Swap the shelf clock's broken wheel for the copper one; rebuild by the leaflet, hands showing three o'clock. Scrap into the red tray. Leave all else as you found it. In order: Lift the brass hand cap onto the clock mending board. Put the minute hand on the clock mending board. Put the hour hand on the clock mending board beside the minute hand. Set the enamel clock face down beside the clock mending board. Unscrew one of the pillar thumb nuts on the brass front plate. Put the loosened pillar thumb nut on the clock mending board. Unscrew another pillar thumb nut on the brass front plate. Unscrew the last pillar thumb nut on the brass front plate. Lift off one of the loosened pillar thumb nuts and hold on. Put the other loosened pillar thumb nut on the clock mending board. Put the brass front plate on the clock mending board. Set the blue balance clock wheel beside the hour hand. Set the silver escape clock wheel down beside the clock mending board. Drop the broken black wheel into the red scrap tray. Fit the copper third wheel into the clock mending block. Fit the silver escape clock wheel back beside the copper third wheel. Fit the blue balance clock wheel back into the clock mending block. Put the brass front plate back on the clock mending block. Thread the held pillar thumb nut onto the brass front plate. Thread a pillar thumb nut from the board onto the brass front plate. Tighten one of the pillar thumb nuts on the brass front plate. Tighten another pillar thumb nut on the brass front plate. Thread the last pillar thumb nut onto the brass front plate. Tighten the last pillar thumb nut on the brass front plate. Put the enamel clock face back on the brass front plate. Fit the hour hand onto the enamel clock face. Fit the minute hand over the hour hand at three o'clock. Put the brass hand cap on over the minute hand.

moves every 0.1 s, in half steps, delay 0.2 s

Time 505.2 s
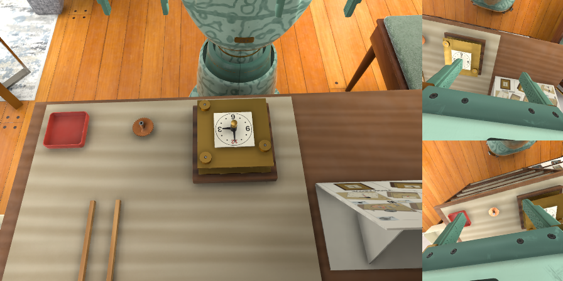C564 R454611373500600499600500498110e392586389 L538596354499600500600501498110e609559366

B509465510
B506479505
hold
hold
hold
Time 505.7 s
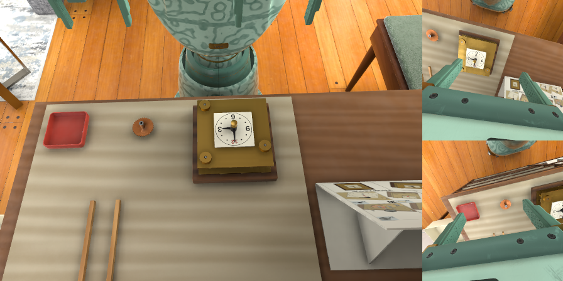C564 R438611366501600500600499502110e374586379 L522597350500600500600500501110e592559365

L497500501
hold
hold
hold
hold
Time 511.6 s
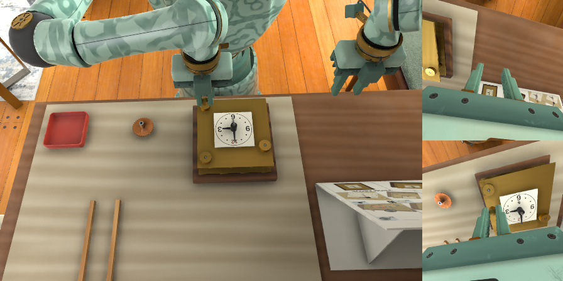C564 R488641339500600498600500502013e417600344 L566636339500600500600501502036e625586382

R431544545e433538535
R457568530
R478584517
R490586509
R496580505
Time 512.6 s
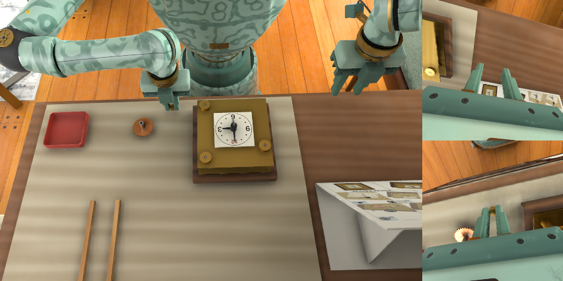C564 R467672352499600500600501502013e396618356 L566636339500600500600500502036e625586382

R500498500
R500500500
R500504500
R500506500
R500508500
R501508503
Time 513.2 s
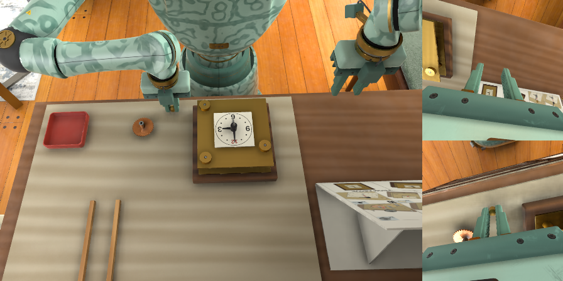C564 R467673352499600500600501502013e396619357 L566636339500600500600500502036e625586382

R501510503
R499500502
hold
hold
hold
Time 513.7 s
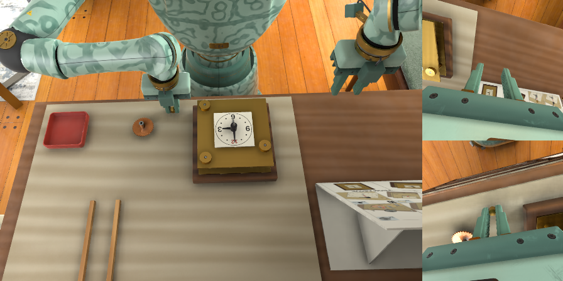C564 R467674352499600499600501502013e396619357 L566636339500600500600500502036e625586382

hold
hold
R500500500500500500517
hold
hold
R501498503
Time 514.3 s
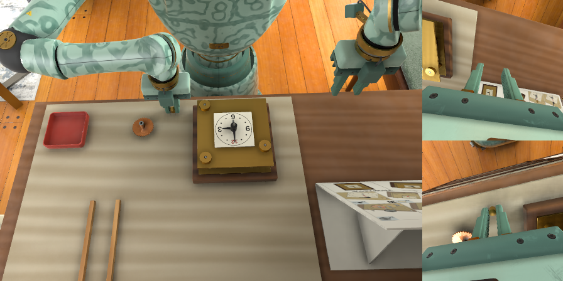C564 R467674352499600500600501502029e395619357 L566636339500600500600500502036e625586382

R501488503
R500462500
R500436500
R503418499
R509408495
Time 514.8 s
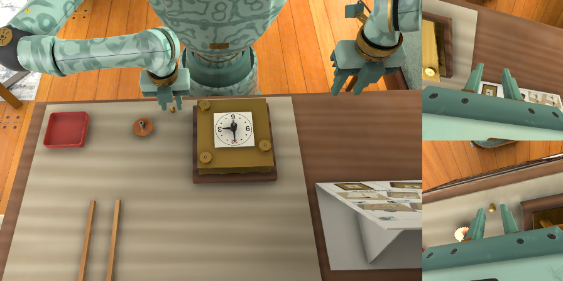C564 R467666352500600499600500502030e396615356 L566636339500600500600500502036e625586382

R515404489500500500500
R529412482e533452477
R553438468e557466468
R574464453e576476463
R587484443
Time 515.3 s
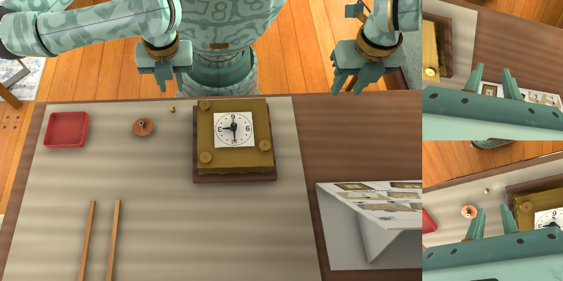C564 R474643348500600499600500502030e404601350 L566636339500600500600500502036e625586382

R589496444
R591502443
R589502444
R575502451
R559500462
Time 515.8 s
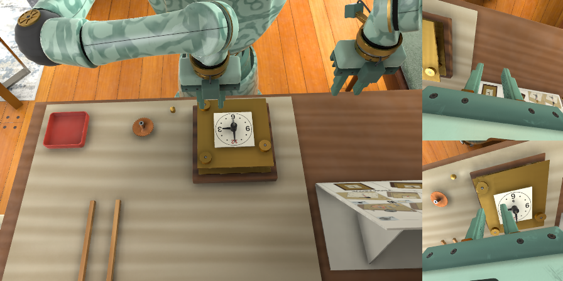C564 R499641332499600500600501502030e428597342 L566636339500600500600500502036e625585382

R530500480
hold
hold
R500500500
hold
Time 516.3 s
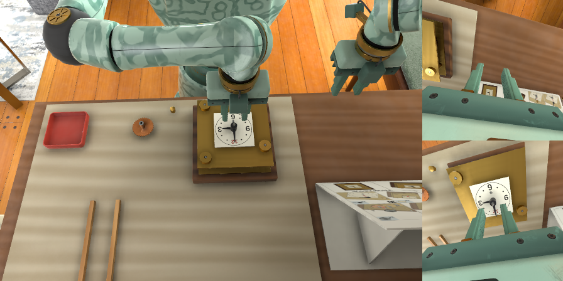C564 R506641327499600499600501502030e437596341 L566636339500600500600500502036e625585382

R500500500500500500497
R500510500500500500497e501516498
R500524500
R500532500
R499530502
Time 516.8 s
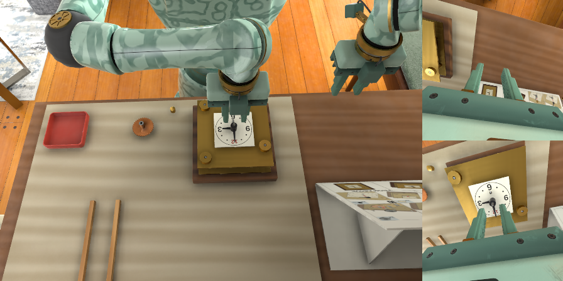C564 R507644327500600499600500502027e437599341 L566636339500600500600500502036e625586382

R499528502
R499526502
R499516502
R499506502
hold
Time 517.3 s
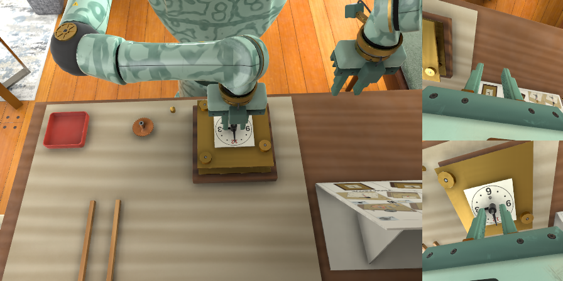C564 R507651327500600499600500502027e436603341 L566636339500600500600500502036e625586382

hold
R500498500500500500473
hold
hold
hold
R499492502
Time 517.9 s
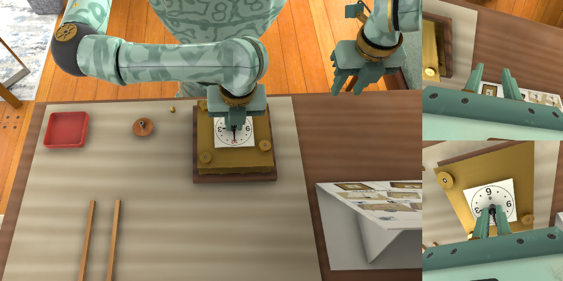C564 R507651327500600499600500502014e436603341 L566636339500600500600500502036e625586382

R499470502
R491452505
R461456514
R432468523e432490508
R414484529e417502513
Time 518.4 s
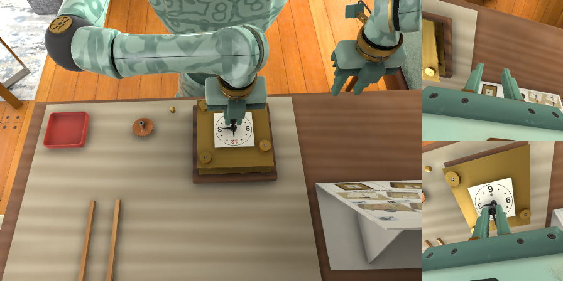C564 R505644328500600499600500502014e436599341 L566636339500600500600500502036e625586382

R408496533e412504519
R408498533e411504525
R411506532
R420532529
R441556523
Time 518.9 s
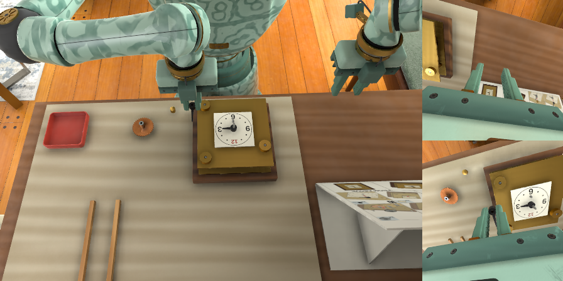C564 R479642336500600499600500502014e408599348 L566636339499600500600501502036e625586382

R463568515
R479574509
R490578504
R497576503
R499568502e499546508
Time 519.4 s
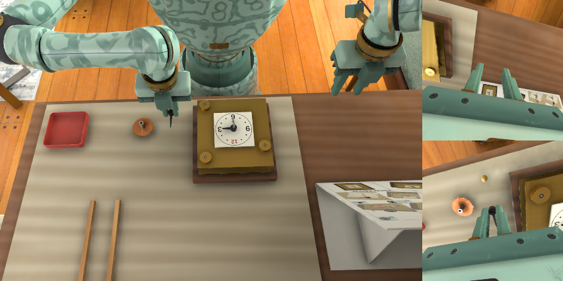C564 R469659340500600500600500502014e399608352 L566636339500600500600500502036e625586382

R499552502
R499526502
hold
hold
hold
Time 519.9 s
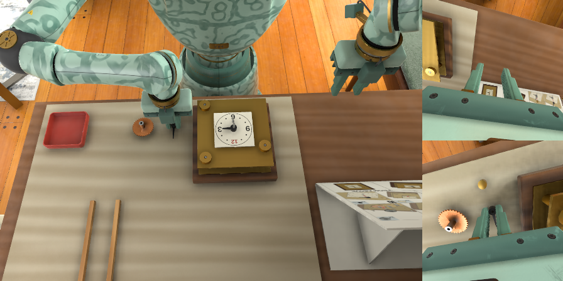C564 R469673340500600499600500502014e398617354 L566636339500600500600500502036e625586382

R500500500
R500502500
R499504502
R499506502
R500508500
R502510501
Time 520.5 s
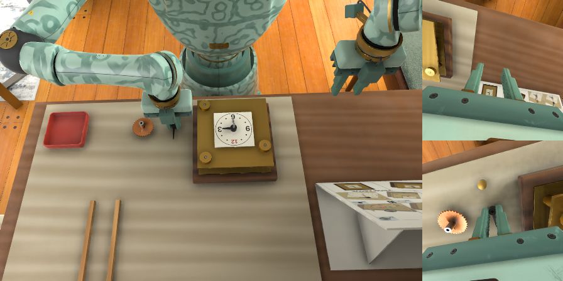C564 R469674340500600500600500502014e398618355 L566636339500600500600500502036e625586382

R500500500
hold
hold
hold
hold
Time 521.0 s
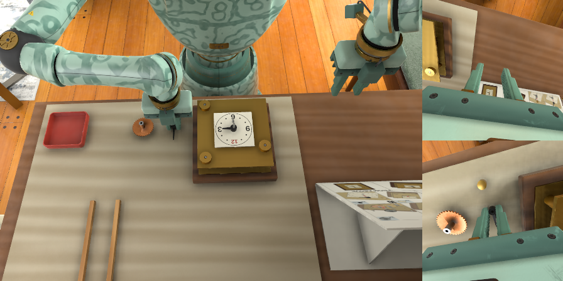C564 R469674340500600500600500502014e398618355 L566636339500600500600500502036e625586382

hold
R501500503500500500514
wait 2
R500498500
R500494500
R500472500
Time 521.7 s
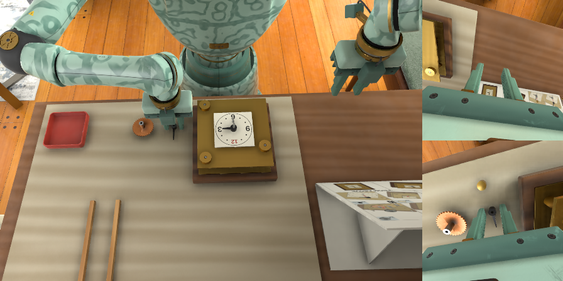C564 R469674340500600500600500502028e398618354 L566636339500600500600500502036e625586382

R499446502
R503426499
R507414499500502500500
R517410496500516500500
R525414491500534500500
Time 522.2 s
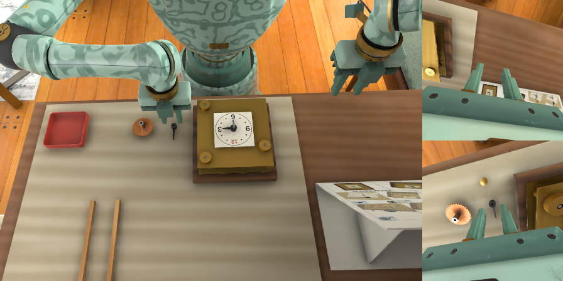C564 R469663340500600499600500502028e398612353 L566636339500600500600500502036e625586382

R539438486500562500500e542484477
R551462482500588500500e557504472
R561482480500600500500e565514473
R566494478500602500500e571522476
R568500479500602500500e569516479
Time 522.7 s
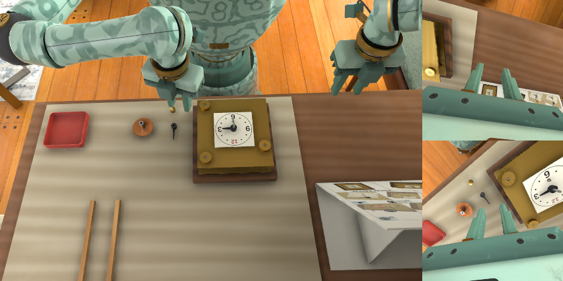C564 R478644337500600499590500457028e408604348 L566636339500600500600500502036e625586382

R566502478500602500500e565506484
R566500478498602499500e566498487
R565500480498600499500e563494490
R563502479498596499500e561494493
R556500480498584499500e555492497
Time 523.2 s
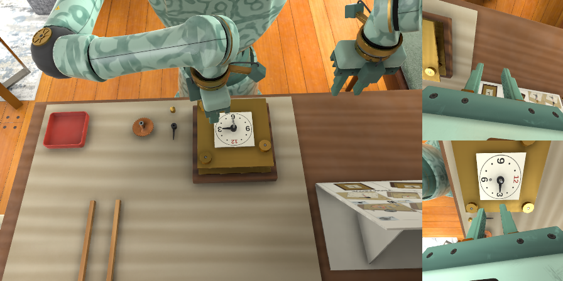C564 R498643330499600500504500400028e431606342 L566636339500600500600500502036e625586381

R535500489498552499500e533496499
R512500497498518499500
hold
R498500499498500499500
hold
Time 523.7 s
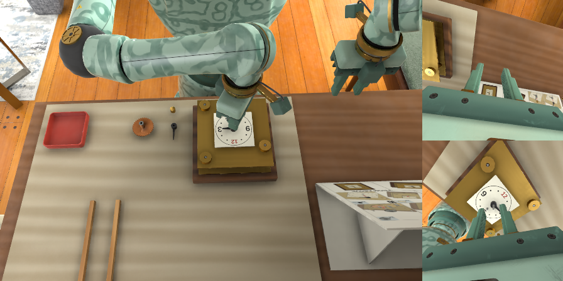C564 R508643327499600500454500411028e439604341 L566636339500600500600500502036e625586382

hold
R499512502
R499526502500502500500
R499532502
R499530502
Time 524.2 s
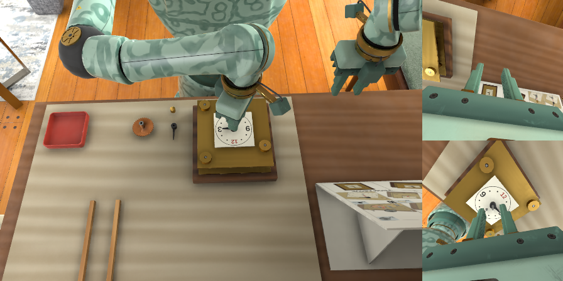C564 R508645326500600499454499411028e439605341 L566636339500600500600500502036e625586382

R499526502
R499524502
R499516502
hold
hold
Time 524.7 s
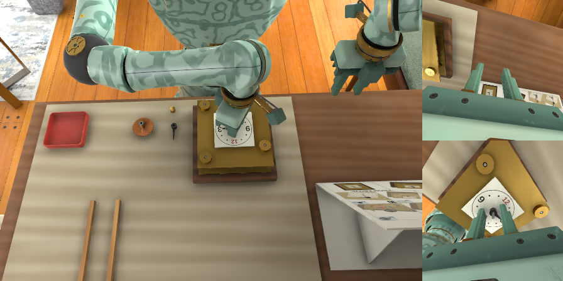C564 R508653327499600500453499412028e438611342 L566636339500600500600500502036e625586382

R499498502498500499472
hold
R500498500500500500500
hold
R499496502
